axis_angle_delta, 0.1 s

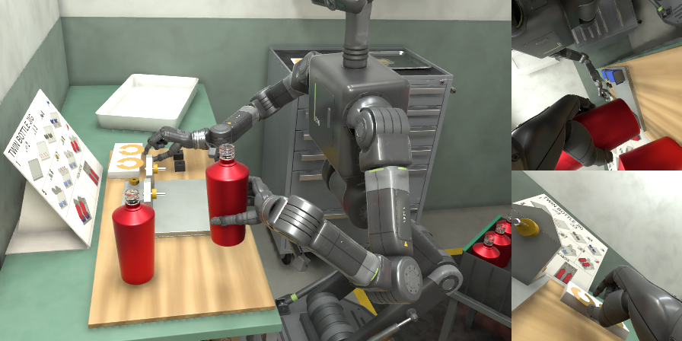R 536 -250 64, 76 -6 -65, 64 -5 76, 7, tips 15 31 124, 15 62 125, 6 44 74, -10 40 66, -21 39 60. L 395 294 191, 80 -49 -34, 52 85 0, 69, tips 15 -3 125, 22 -87 125, 5 -87 126, -12 -87 122, -27 -105 102. Base. Camera 554 1194 762, -21 -86 -46, -98 21 5

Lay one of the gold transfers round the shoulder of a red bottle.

right position: 0.6 0.0 -0.7; gripper: 0.8; thumb: 0.0 0.0 0.0; index: 0.0 0.0 0.0; middle: 0.0 0.0 0.0; little: 0.0 0.0 0.0
left position: 0.0 0.0 0.1; rotation: -0.07 0.99 0.12 0.1; gripper: 5.4; thumb: -0.2 -5.7 -1.4; index: -0.2 3.1 -0.5; middle: 0.0 1.7 -0.3; ring: 0.0 0.9 0.0; little: 0.0 0.0 0.0
base: 0.0 0.0 0.0
